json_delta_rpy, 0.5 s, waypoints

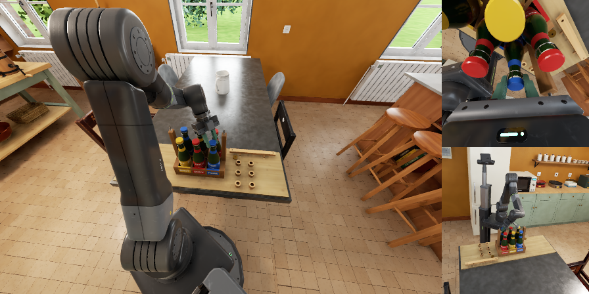R 222 -388 247, -42 7 -90, -17 -99 0, 33. Base. Head -49 48. Camera -119 -60 745, 44 -50 -74, -75 -66 0

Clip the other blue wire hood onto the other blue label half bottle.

{"arm": {"position": {"x": -0.8, "y": 0.2, "z": 4.6}, "rotation": {"roll": 0.1, "pitch": -0.4, "yaw": 0.0}, "grip": 0.20}, "base": {"forward": -0.1, "left": -0.1, "turn_left": 0.0}, "head": {"pan": 0.1, "tilt": -0.1}}
